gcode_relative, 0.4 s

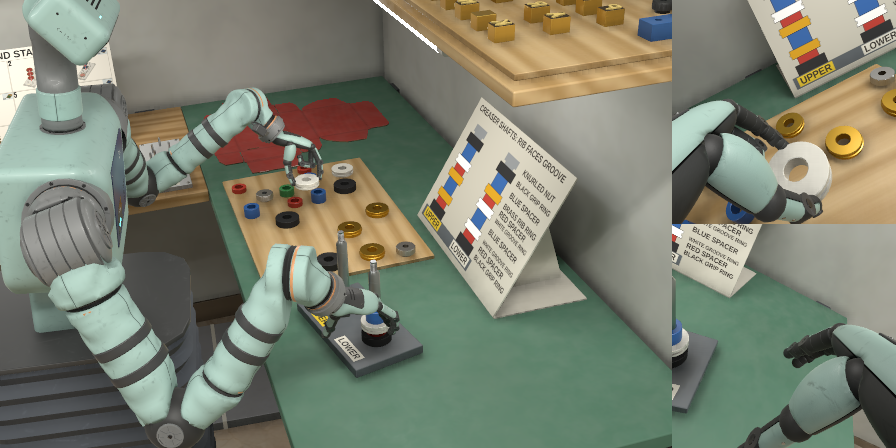R 440 -220 967, 0 34 -94, 100 0 0, 81, tips 13 -10 103, 18 89 104, 3 90 105. L 430 411 923, 8 -36 -93, -98 -21 0, 31, tips 13 -9 105, 13 -67 106, 5 -37 53. Base. Camera 293 -1304 1765, 10 87 -49, 99 -15 -6

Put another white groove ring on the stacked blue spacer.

T1 G91 G1 X0.1 Y-0.3 Z-0.1
T2 G91 G1 X24.4 Y-93.1 Z20.5 A0.0 B0.0 C0.0 S16.2
